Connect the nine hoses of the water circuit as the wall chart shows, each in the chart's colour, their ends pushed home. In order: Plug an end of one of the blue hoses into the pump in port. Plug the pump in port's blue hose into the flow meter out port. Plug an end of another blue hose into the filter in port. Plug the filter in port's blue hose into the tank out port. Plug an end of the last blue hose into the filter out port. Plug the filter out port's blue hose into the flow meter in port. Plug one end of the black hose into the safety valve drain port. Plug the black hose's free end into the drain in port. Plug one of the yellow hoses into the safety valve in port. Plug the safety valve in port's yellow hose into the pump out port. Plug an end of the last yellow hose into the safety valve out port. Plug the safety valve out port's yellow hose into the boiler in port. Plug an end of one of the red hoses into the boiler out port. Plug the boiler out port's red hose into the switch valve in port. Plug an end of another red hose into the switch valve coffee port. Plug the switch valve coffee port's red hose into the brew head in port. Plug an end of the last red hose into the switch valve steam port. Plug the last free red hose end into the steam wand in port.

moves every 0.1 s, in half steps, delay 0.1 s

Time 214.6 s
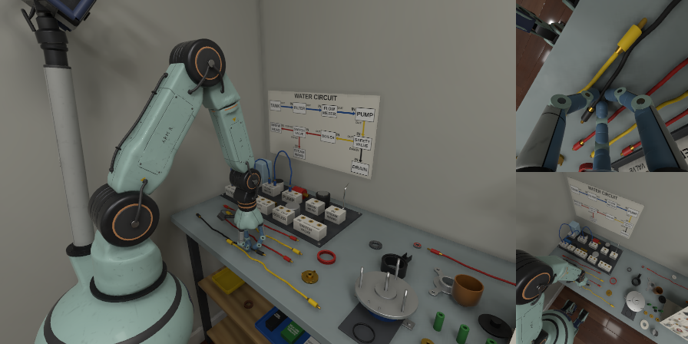C522 R485643439500600500560500580011t500487647i511507647m488507647e464498420

Ri495497499m506497499
Rt500507499
Rt500502499i493496499m502499499
Rt500508497i492495496m508495496
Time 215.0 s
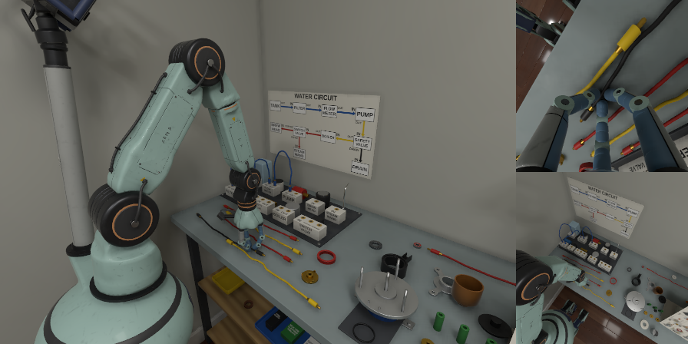C522 R485643439500600500560500580009t500488648i510507648m489507648e464498419

Rt500516491i482489488m518489488
Rt500524486i475485480m527484480
Rt500525484i473483477m527483478
R502498501t500524485i473483478
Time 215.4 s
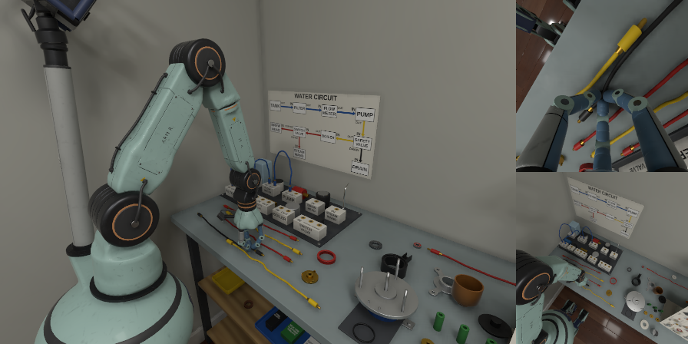C522 R485643439500600500560500580003t500490647i508506647m495506646e464498420

R502478501m519484483
R500456500
R498440499
R500442497
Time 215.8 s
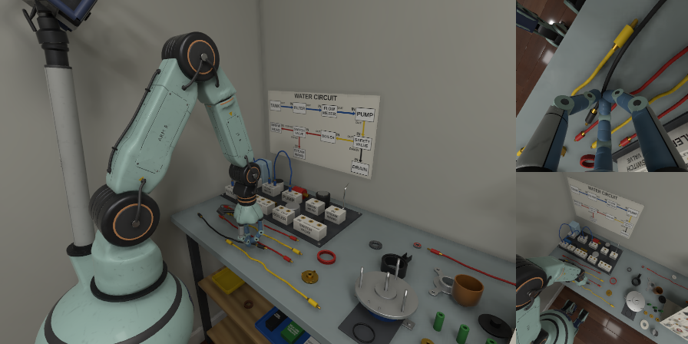C522 R485637439500600500559500580001t500490647i508506647m499505643e460495417

R501452498
R500470500
hold
hold
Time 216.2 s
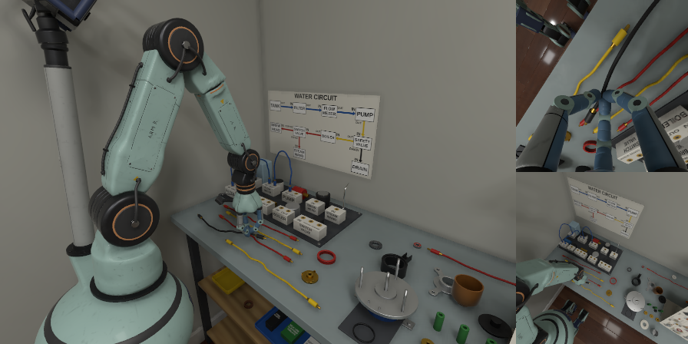C522 R485628439500600500559500581001t500489647i508505647m499506643e454489410

hold
R515496504
R534492509500502500500
R560486514
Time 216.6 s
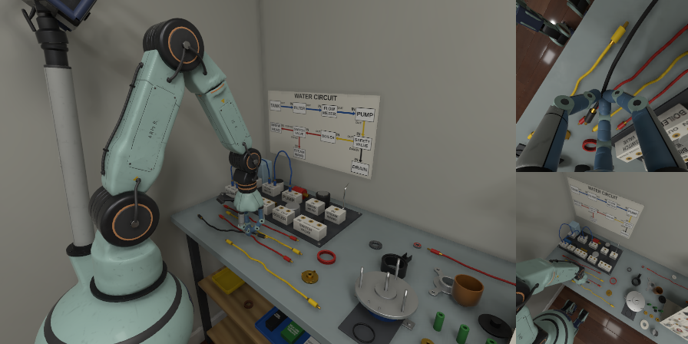C522 R487627440500600500559500580001t500489647i508506647m499506643e454489410

R582482518498502499500
R597478522497502500500
R601476523
R601476523
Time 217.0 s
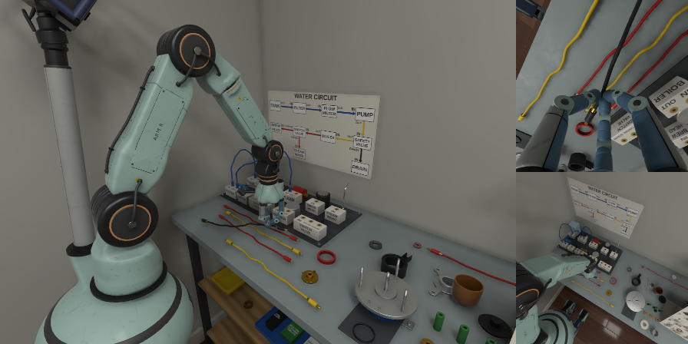C522 R506623444499600499561501580001t500489647i508506647m499506643e460492411

R601476523
R600478522
R598482521501498498500
R590496512
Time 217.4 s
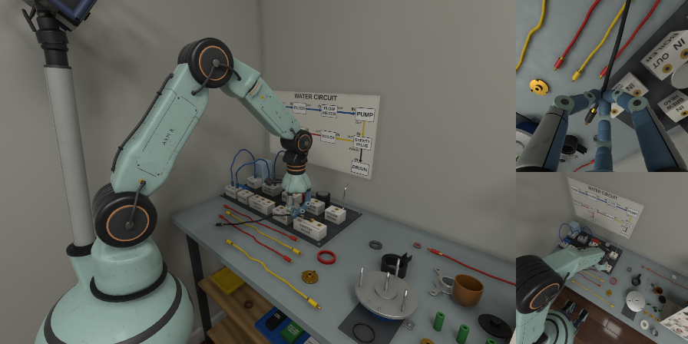C522 R528618449499600499560501580001t500489647i508506647m499506643e469499414

R581512500501498498500
R570532489
R556544483
R541546484
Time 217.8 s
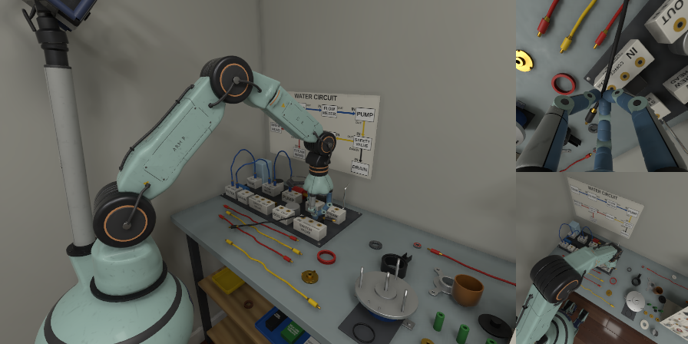C522 R544622448499600500559501581001t500489647i508505647m499506643e480508415

R527540488
R516530492
R508518496t500524486i474484479m518486484
Rt500516490i481488485m511490490
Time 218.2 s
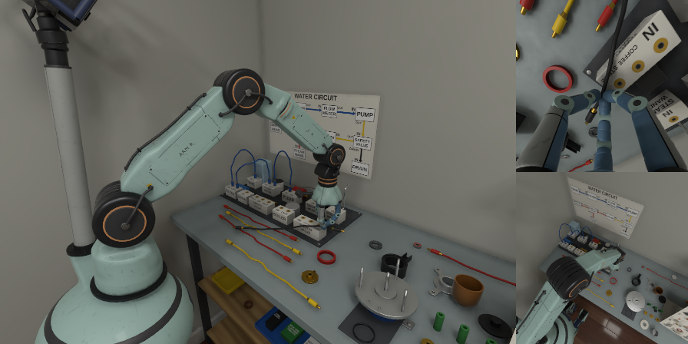C522 R550630446499600500559500580001t500489647i508505647m499506643e486515416

Rt500502496i497497495m496498499
Rt500492499i508504499m486505503
Rt500491500i509505500m483506504
Rt500491500i509506501m481506505
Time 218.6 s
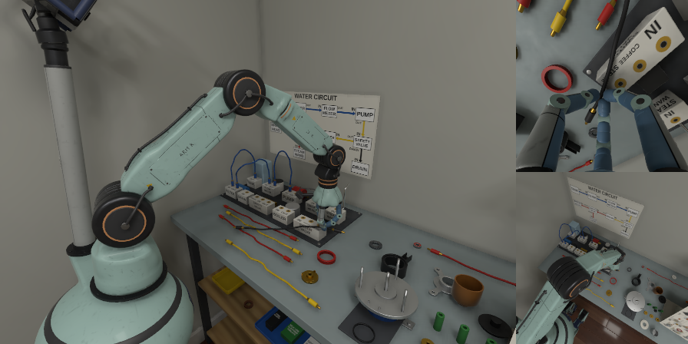C522 R550631446500600500559500581008t500486646i511506645m494507643e487515416

Rt500496500i505503501m491502502
Rt500499500i501501500m498500501
R500498500
R500480500
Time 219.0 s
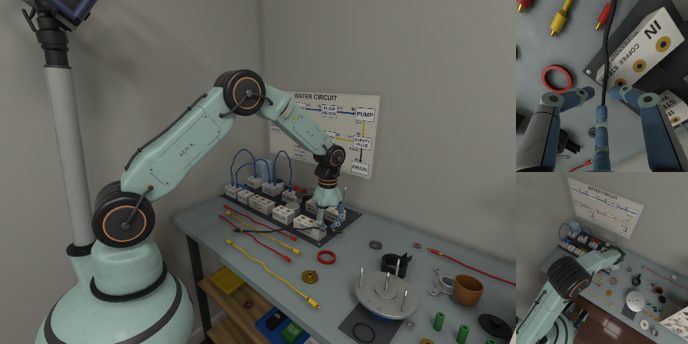C522 R550631446500600500559500581026t500479646i518510646m482510647e487515416

R502462501500496500500
R506464502500472500500
R509478505500444500500
R512484507499432502500
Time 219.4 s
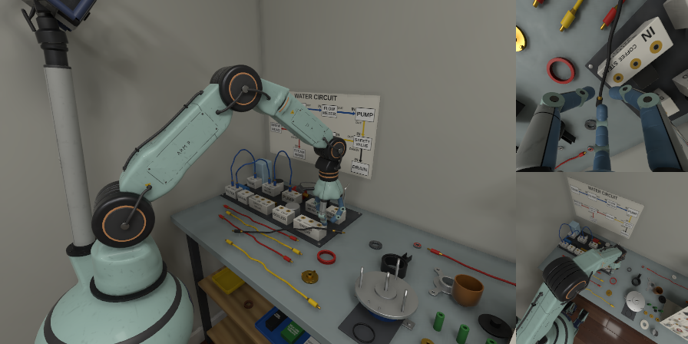C522 R551624446500600500547500588025t500480646i517510646m483510647e485513415

R514486508499432502500
R514486508500430500500
R512486507500430500500
R512486507500430500500
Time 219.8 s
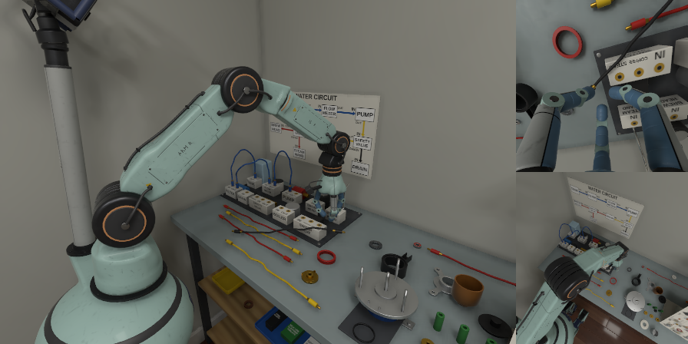C522 R554621448500600500496500600025t500480646i517510646m483510647e485513415

R512486507500436500500
R508492503500460500500
hold
R500500500500498500500
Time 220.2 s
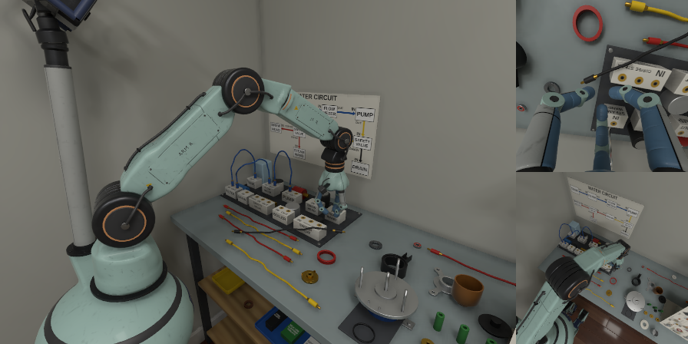C522 R556619449500600500460500592025t500480646i517510646m483510647e486514415

R500500500
hold
hold
R500502500491500495500
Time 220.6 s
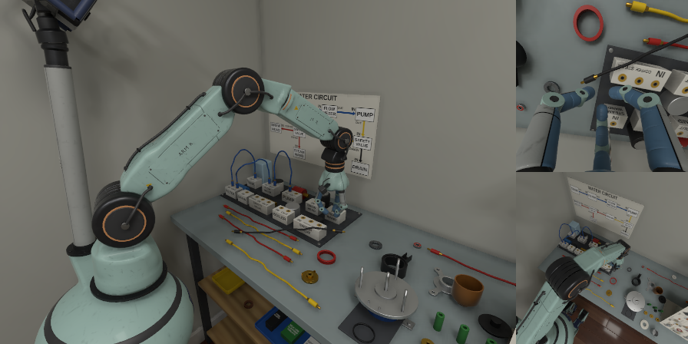C522 R556619449500600500460500592025t500480646i517510646m483510647e486514415

R500506497479498488500
R500510497463494476500
R500512497450492463500
R498514496447488454500
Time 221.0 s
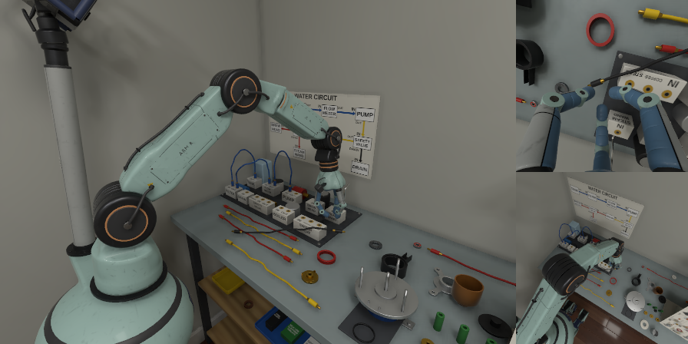C522 R556620447513597480459523588024t500480646i517510646m483510647e484515419

R499516494451482449500
R499516494459474448500
R499516494469468448500
R499516492478464453500
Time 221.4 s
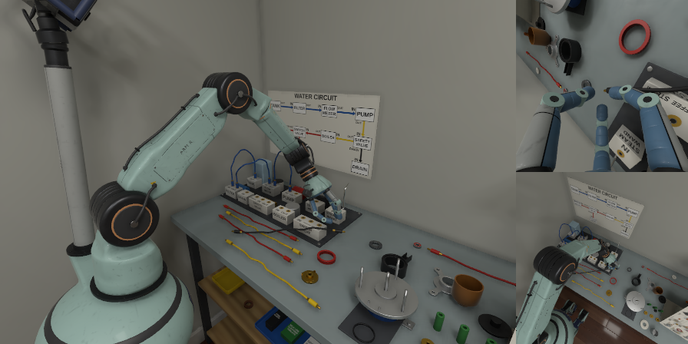C522 R557623445550575456464564567024t500480646i517510646m483510647e478516430

R499516489489460459500
R499518489500458467500
R498518486510458475500
R501514486521462483500
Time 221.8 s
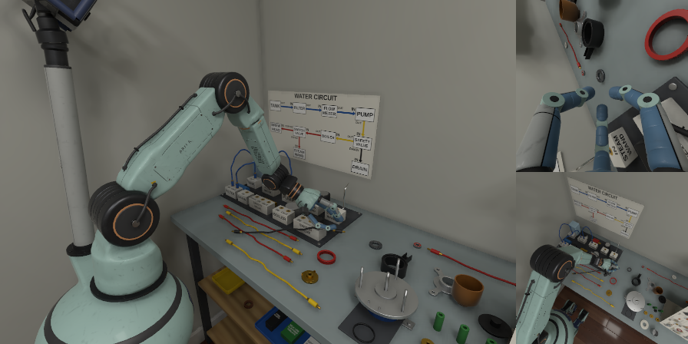C522 R557626443579554471466578553024t500480646i517510646m483510647e476516432

R503514487529464492500
R501516488534466499500
R500516490535470504500
R498520499530478503500
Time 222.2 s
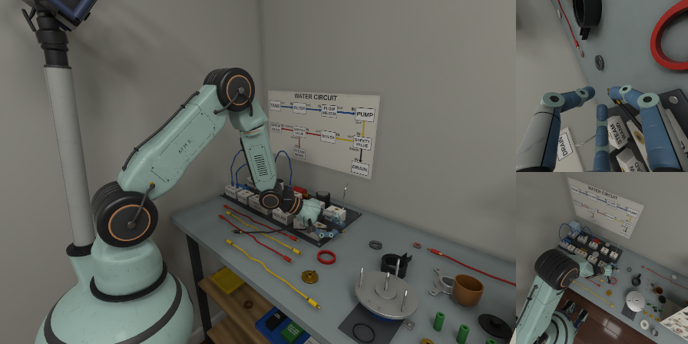C522 R558629441585552504456568559024t500480646i517510646m483510647e480514425

R497524508524486498500
R497522513516492495500
R497514513509496495500
R498506509
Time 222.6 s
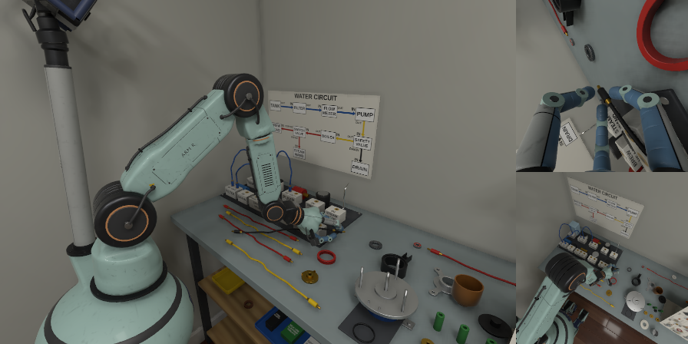C522 R557634442585549520451558565024t500480646i517510646m483510647e485517421

hold
R500500500
hold
R500502500
R504504501498502499500
R506508502498504499500
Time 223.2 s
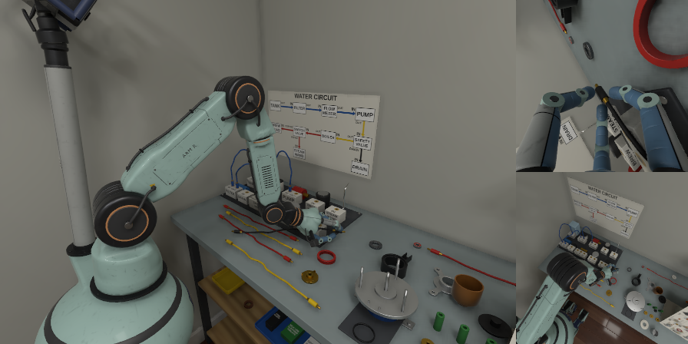C522 R557634443585548520452558565024t500480646i517510646m483510647e486519422

R508508503498506499500
R508508503500506497500
hold
hold
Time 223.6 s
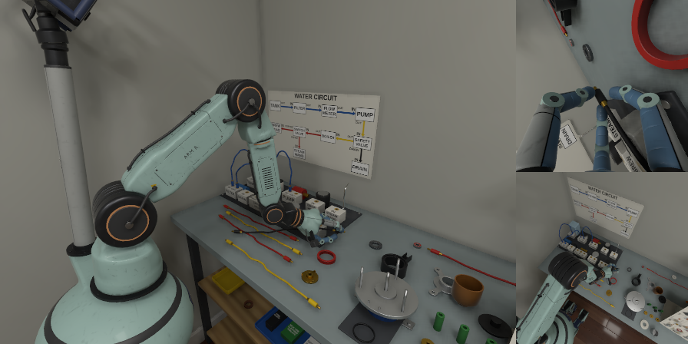C522 R559636444587547517455560566024t500480646i517510646m483510647e486521424

R500500500
Rt500505500i496498500m505497500
hold
Rt500505500i496498500
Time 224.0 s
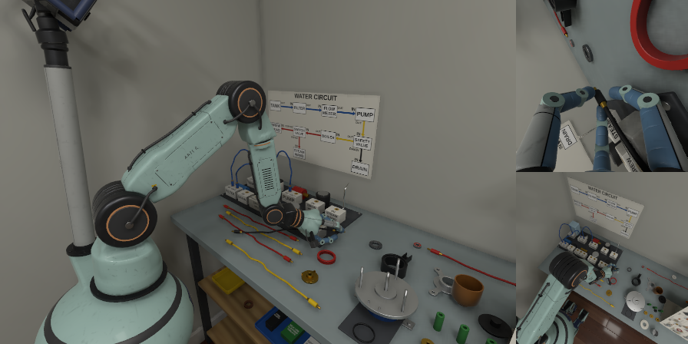C522 R559636444587547516455560567023t500480647i517510646m483510647e487521424

Rt500505500i496497500m505497499
Rt500505500i496497500m505497499
Rt500505500i496497500m505497500
Rt500504498i495497497m505497497
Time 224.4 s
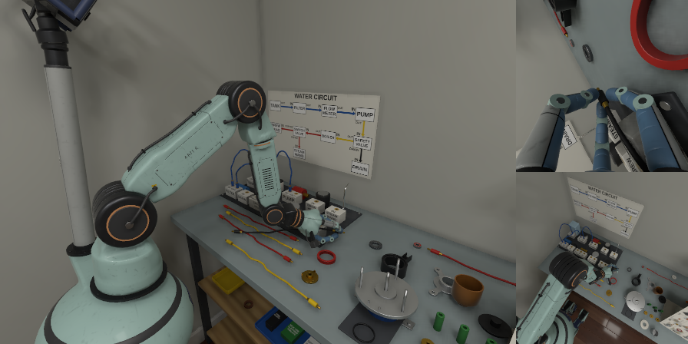C522 R559636444587547516455560567012t500486647i513507647m489507647e487521424

Rt500511493i485492490m515491490
Rt500518488i477487482m524486481
Rt500520487i475486481m525485480
Ri476486482m524486481
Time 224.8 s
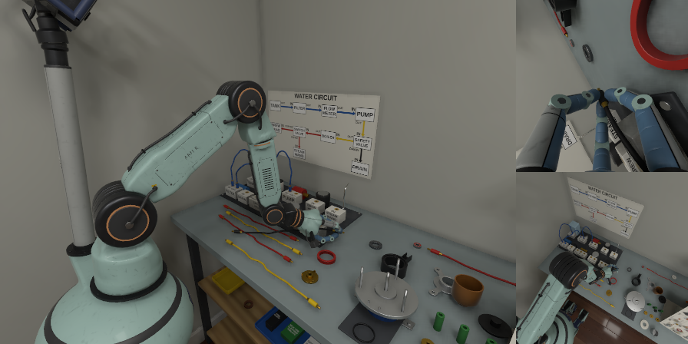C522 R559636444587547516455560567008t500488646i511506646m490505646e487521424

Rt500519489
hold
hold
hold
R498488499497500500500
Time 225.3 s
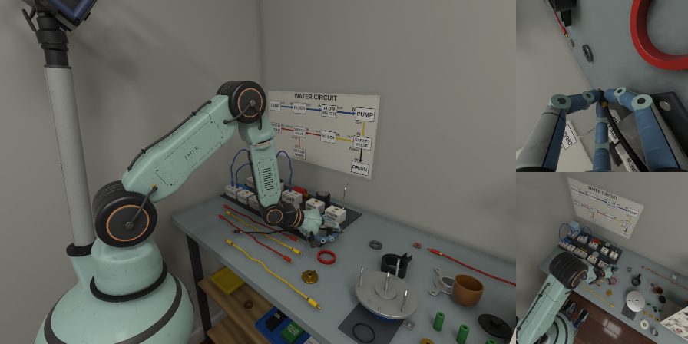C522 R559636444587547516455560567007t500489645i511506645m491505646e487521424

R497472498493502502500
R492450494483508509500
R487434490474512517500
R479430488475510526500
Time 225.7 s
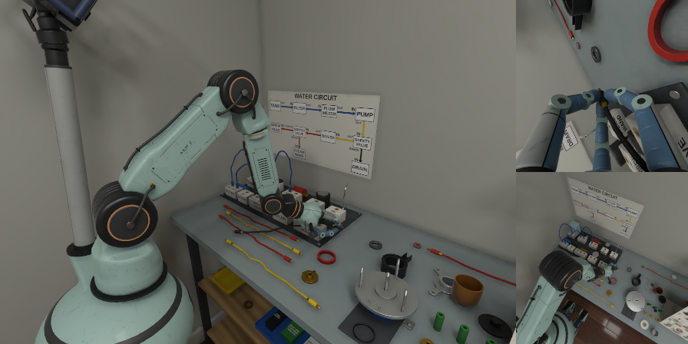C522 R558629442585552509455564563007t500489645i511506645m491505646e482515423

R471432495477508530500
R459440514475502526500
R447450535470496519500
R437462552465494516500
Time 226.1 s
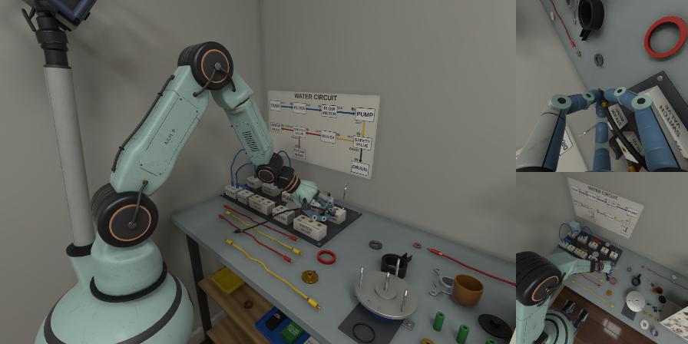C522 R550615443574567495445565552007t500489645i511506645m491505646e468500418

R433468560462494516500
R432470561466492521500
R431468563469492529500
R432468561475492539500
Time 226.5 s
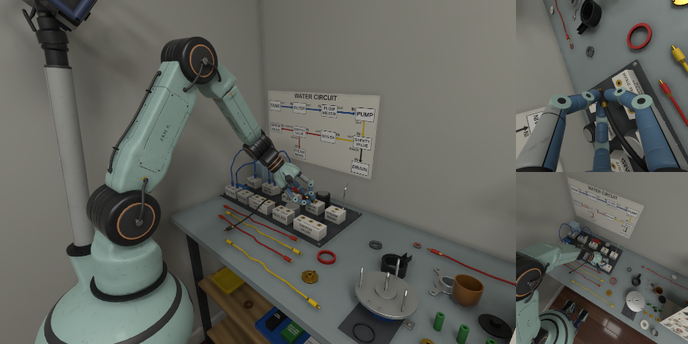C522 R535608456565574481433567531007t500489645i511506645m491505646e459497422

R433470560482492546500
R434470558491488557500
R434470558499484563500i476487483m524487482
R434470558510478569500
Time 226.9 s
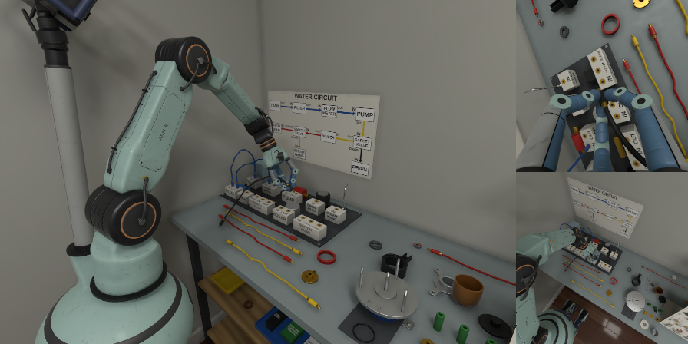C522 R519602469536590477411541519007t500489645i511506645m491505646e455496424

R436474559520472572500
R442484561526470568500
R449502562527474559500
R459534569521482544500
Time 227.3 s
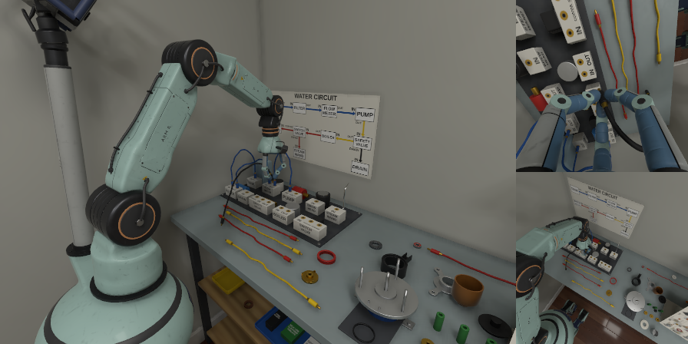C522 R505597483492600494400492501007t500489645i511506645m491505646e458498424

R469564575509490530500
R475580574499496517500
R479580570498500509500
R479564560499502504500
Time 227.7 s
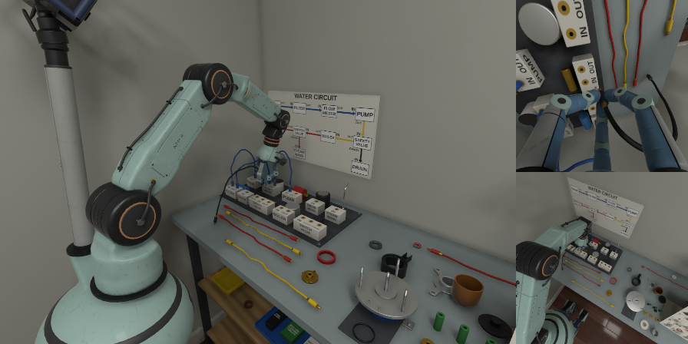C522 R497611499473596498404473493007t500489645i511506645m491505646e466510435

R481548551
R481534544
R483526538
R487518530
